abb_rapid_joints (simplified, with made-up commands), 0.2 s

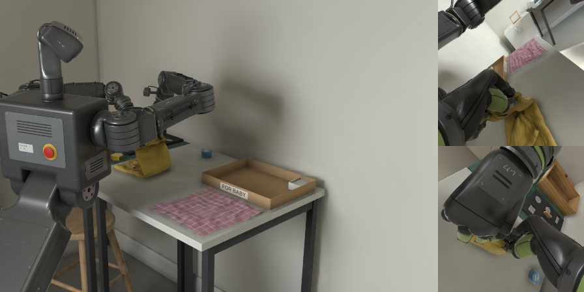R joints 99 23 -96 75 107 -73 -23, 530 -68 131, -11 -29 -95, 27 91 -31, 0, tips 15 35 125, 24 49 125, 4 52 126, -12 47 122, -28 49 109. L joints 87 26 -87 89 126 -57 -55, 433 -48 130, -6 -23 -97, 27 93 -24, 1, tips 15 -36 125, 21 -51 126, 5 -52 126, -13 -48 122, -27 -49 110. Torso joints 303. Base. Camera -1245 -1026 753, 88 35 -31, 38 -93 2
T_ROB_R: MoveAbsJ [99.1,23.2,-95.8,74.7,107.1,-73.2,-23.2], v10, fine, tool0;
T_ROB_R: g_MoveTo 0.4;
T_ROB_R: Set_thumb [15.4,35.2,125.3];
T_ROB_R: Set_index [24.1,48.9,125.3];
T_ROB_R: Set_middle [4.0,52.3,126.2];
T_ROB_R: Set_ring [-12.1,47.3,121.9];
T_ROB_R: Set_little [-28.1,48.7,108.8];
T_ROB_L: MoveAbsJ [87.0,26.4,-86.6,89.5,125.8,-56.9,-54.6], v10, fine, tool0;
T_ROB_L: g_MoveTo 0.8;
T_ROB_L: Set_thumb [14.7,-35.7,125.1];
T_ROB_L: Set_index [21.4,-51.0,125.8];
T_ROB_L: Set_middle [4.7,-52.0,125.9];
T_ROB_L: Set_ring [-12.5,-47.7,122.0];
T_ROB_L: Set_little [-27.2,-49.2,109.6];
Set_torso [303.1];
Set_base [0.0,0.0,0.0];

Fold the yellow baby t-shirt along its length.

T_ROB_R: MoveAbsJ [98.7,18.7,-96.2,70.8,106.2,-74.3,-22.5], v150, fine, tool0;
T_ROB_R: g_MoveTo 0.0;
T_ROB_R: Set_thumb [17.8,61.6,115.2];
T_ROB_R: Set_index [19.9,36.7,120.2];
T_ROB_R: Set_middle [4.6,44.4,122.2];
T_ROB_R: Set_ring [-12.1,47.4,121.8];
T_ROB_R: Set_little [-28.0,48.6,108.7];
T_ROB_L: MoveAbsJ [84.8,29.0,-85.0,89.0,127.0,-58.5,-57.9], v150, fine, tool0;
T_ROB_L: g_MoveTo 0.0;
T_ROB_L: Set_thumb [17.5,-60.8,114.9];
T_ROB_L: Set_index [19.3,-36.7,119.5];
T_ROB_L: Set_middle [4.9,-44.4,122.0];
T_ROB_L: Set_ring [-12.4,-47.6,121.8];
T_ROB_L: Set_little [-27.5,-49.6,109.5];
